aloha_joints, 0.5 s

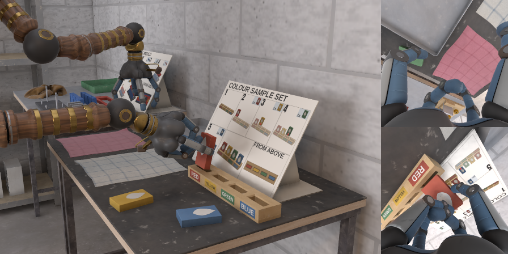R joints 95 25 -106 97 21 -27 3, 759 -292 106, 87 18 -46, 45 10 89, 0, tips 0 19 150, 37 -1 183, 0 -23 113, -39 -2 179. L joints -52 49 86 97 -49 -97 50, 659 239 136, 0 0 -100, 0 -100 0, 94, tips 0 139 161, 67 0 179, 0 26 113, -67 0 179. Torso joints 511. Base. Camera 374 -1431 487, 28 92 -26, 96 -29 -1
[-0.914, 0.848, 1.501, 1.687, -0.854, -1.699, 0.872, 0.48, 0.000, 0.139, 0.161, 0.067, 0.000, 0.179, 0.000, 0.026, 0.113, -0.067, 0.000, 0.179, 1.652, 0.434, -1.858, 1.700, 0.365, -0.479, 0.054, 0.00, 0.000, 0.019, 0.150, 0.037, -0.001, 0.183, 0.000, -0.023, 0.113, -0.039, -0.002, 0.179, 0.511, 0.000, 0.000, 0.000]

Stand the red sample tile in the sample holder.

[-0.913, 0.848, 1.501, 1.687, -0.854, -1.698, 0.872, 0.48, 0.000, 0.138, 0.161, 0.068, 0.000, 0.180, 0.000, 0.026, 0.114, -0.068, 0.000, 0.179, 1.699, 0.466, -1.962, 1.605, 0.395, -0.153, 0.021, 0.00, 0.000, 0.030, 0.135, 0.029, 0.000, 0.181, 0.000, -0.025, 0.114, -0.033, -0.001, 0.177, 0.511, 0.000, 0.000, 0.000]
